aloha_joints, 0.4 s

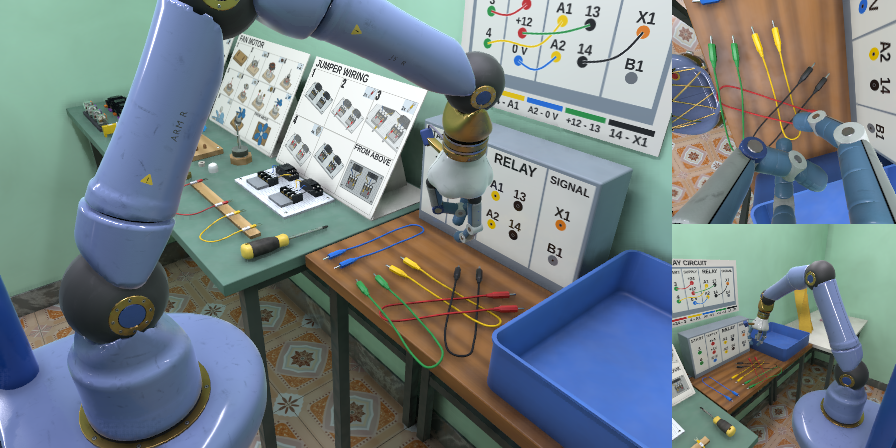R joints 1 22 -18 98 25 56 14, 547 -75 160, 19 18 -97, 71 -70 1, 29, tips 0 29 102, 17 10 147, -17 10 147. Torso joints 468. Base. Camera -34 -523 582, 53 68 -50, 78 -62 -2
[0.017, 0.386, -0.319, 1.710, 0.428, 0.977, 0.244, 0.20, 0.000, 0.029, 0.102, 0.017, 0.010, 0.147, -0.017, 0.010, 0.147, 0.468, 0.000, 0.000, 0.000]

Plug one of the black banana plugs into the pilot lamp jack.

[-0.014, 0.473, -0.381, 1.694, 0.591, 0.909, 0.721, 0.20, 0.000, 0.029, 0.102, 0.017, 0.009, 0.147, -0.017, 0.009, 0.147, 0.468, 0.000, 0.000, 0.000]
